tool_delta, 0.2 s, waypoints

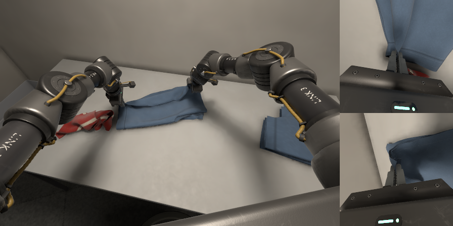R 124 622 676, -7 83 55, 7 55 -83, 4. L -248 642 560, 3 98 20, 8 20 -98, 4. Base. Head -10 52. Camera 692, 0 79 61, 100 0 0

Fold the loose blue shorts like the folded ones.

R499505454492501498497 L501510479495499501496 B500500500
